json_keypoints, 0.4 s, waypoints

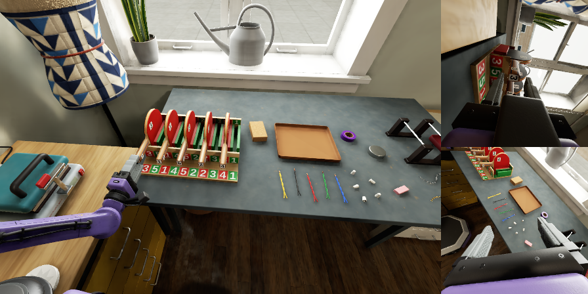R 445 -492 321, 53 60 -60, 85 -33 41, 94. L 493 389 90, 100 6 1, -1 0 100, 44. Camera 127 16 638, 67 13 -73, 20 -98 0
{"right": {"points": [381.9, -563.8, 393.3, 396.9, -473.2, 297.3, 493.6, -510.9, 344.5]}, "left": {"points": [372.8, 382.0, 88.9, 492.4, 389.3, 121.7, 492.7, 389.6, 57.4]}}

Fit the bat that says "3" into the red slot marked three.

{"right": {"points": [382.4, -563.8, 393.1, 397.3, -473.3, 297.0, 494.0, -511.1, 344.2]}, "left": {"points": [341.1, 378.8, 157.0, 460.7, 386.3, 209.6, 461.1, 386.6, 105.4]}}
